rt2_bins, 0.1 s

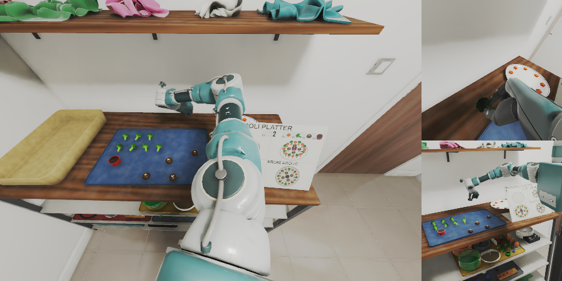R 385 -712 122, 24 -32 -92, -79 -62 1, 0, tips 16 35 124, 16 56 126, 6 44 66, -10 42 59, -22 41 54. Base. Head -76 48. Camera 71 -84 640, 16 -65 -75, -97 -24 0

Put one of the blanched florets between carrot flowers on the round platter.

0 113 114 128 128 128 122 255 128 128 128 128 128 128 128 128 128 128 128 128 128 128 128 128 128 128 128 128
